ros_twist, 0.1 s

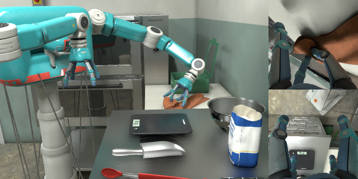R 290 15 220, 0 0 -100, 0 100 0, 126, tips 0 -73 123, 72 0 123, 0 72 123, -72 0 123. L 379 472 31, -20 -67 -71, 21 68 -70, 1, tips 0 3 124, 81 0 120, 0 -11 126, -76 0 122. Base. Camera 1098 -490 460, -69 66 -29, 70 71 -4

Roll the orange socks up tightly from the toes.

right_twist: {linear: {x: 0.000, y: 0.000, z: 0.000}, angular: {x: 0.00, y: 0.00, z: 0.00}}
right_gripper: {position: 0.126}
right_thumb: {thumb_x: 0.000, thumb_y: 0.000, thumb_z: 0.000}
right_index: {index_x: 0.000, index_y: 0.000, index_z: 0.000}
right_middle: {middle_x: 0.000, middle_y: 0.000, middle_z: 0.000}
right_ring: {ring_x: 0.000, ring_y: 0.000, ring_z: 0.000}
left_twist: {linear: {x: -0.002, y: 0.002, z: 0.006}, angular: {x: 0.19, y: -0.06, z: 0.00}}
left_gripper: {position: 0.000}
left_thumb: {thumb_x: 0.000, thumb_y: 0.155, thumb_z: 0.110}
left_index: {index_x: 0.035, index_y: 0.000, index_z: -0.025}
left_middle: {middle_x: 0.000, middle_y: -0.156, middle_z: 0.171}
left_ring: {ring_x: -0.062, ring_y: 0.000, ring_z: -0.031}
cmd_vel: {linear: {x: 0.000, y: 0.000}, angular: {z: 0.00}}
